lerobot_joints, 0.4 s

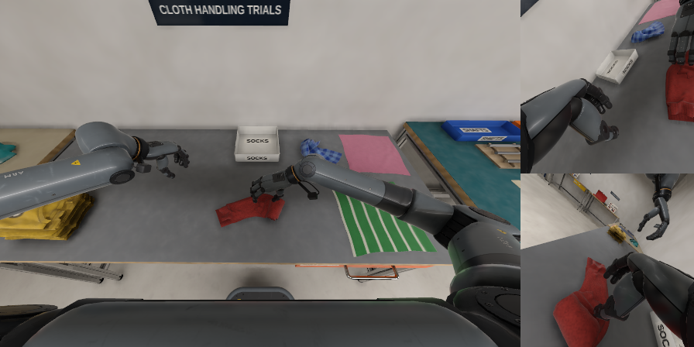R joints 36 52 -55 112 96 -48 -50, 453 -19 882, -2 25 -97, -6 97 25, 56, tips 17 10 124, 27 83 124, 6 83 125, -16 83 121. L joints 8 97 -23 134 67 -39 29, 494 275 1009, 1 0 -100, -89 45 -1, 36, tips 17 -21 123, 26 -73 125, 6 -73 125, -15 -73 121. Torso joints 707. Base. Head 0 52. Camera 125 0 1455, 62 0 -79, 0 -100 0
{"right_j1.pos": 35.7, "right_j2.pos": 52.2, "right_j3.pos": -54.7, "right_j4.pos": 111.8, "right_j5.pos": 95.7, "right_j6.pos": -47.6, "right_j7.pos": -50.1, "right_grip.pos": 58, "right_thumb_x.pos": 16.5, "right_thumb_y.pos": 10.4, "right_thumb_z.pos": 123.9, "right_index_x.pos": 26.9, "right_index_y.pos": 83.0, "right_index_z.pos": 124.2, "right_middle_x.pos": 5.6, "right_middle_y.pos": 82.6, "right_middle_z.pos": 124.7, "right_ring_x.pos": -15.8, "right_ring_y.pos": 82.8, "right_ring_z.pos": 121.3, "left_j1.pos": 8.4, "left_j2.pos": 97.3, "left_j3.pos": -23.1, "left_j4.pos": 134.0, "left_j5.pos": 67.0, "left_j6.pos": -39.5, "left_j7.pos": 28.6, "left_grip.pos": 38, "left_thumb_x.pos": 17.0, "left_thumb_y.pos": -20.5, "left_thumb_z.pos": 123.4, "left_index_x.pos": 25.9, "left_index_y.pos": -73.3, "left_index_z.pos": 125.0, "left_middle_x.pos": 5.6, "left_middle_y.pos": -73.1, "left_middle_z.pos": 124.8, "left_ring_x.pos": -14.9, "left_ring_y.pos": -73.4, "left_ring_z.pos": 121.4, "t1.pos": 707.5, "forward.pos": 0.0, "left.pos": 0.0, "turn_left.pos": 0.0, "pan.pos": -0.1, "tilt.pos": 52.0}

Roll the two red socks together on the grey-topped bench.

{"right_j1.pos": 31.3, "right_j2.pos": 53.7, "right_j3.pos": -49.6, "right_j4.pos": 109.7, "right_j5.pos": 105.2, "right_j6.pos": -48.5, "right_j7.pos": -60.5, "right_grip.pos": 58, "right_thumb_x.pos": 16.6, "right_thumb_y.pos": 10.5, "right_thumb_z.pos": 123.9, "right_index_x.pos": 26.6, "right_index_y.pos": 83.0, "right_index_z.pos": 124.2, "right_middle_x.pos": 5.6, "right_middle_y.pos": 83.1, "right_middle_z.pos": 124.0, "right_ring_x.pos": -15.9, "right_ring_y.pos": 82.8, "right_ring_z.pos": 121.3, "left_j1.pos": 8.4, "left_j2.pos": 97.3, "left_j3.pos": -23.1, "left_j4.pos": 134.0, "left_j5.pos": 66.9, "left_j6.pos": -39.5, "left_j7.pos": 28.6, "left_grip.pos": 38, "left_thumb_x.pos": 17.0, "left_thumb_y.pos": -20.6, "left_thumb_z.pos": 123.4, "left_index_x.pos": 26.0, "left_index_y.pos": -73.2, "left_index_z.pos": 125.0, "left_middle_x.pos": 5.6, "left_middle_y.pos": -73.0, "left_middle_z.pos": 124.8, "left_ring_x.pos": -15.4, "left_ring_y.pos": -73.6, "left_ring_z.pos": 121.4, "t1.pos": 707.5, "forward.pos": 0.0, "left.pos": 0.0, "turn_left.pos": 0.0, "pan.pos": 0.0, "tilt.pos": 52.0}
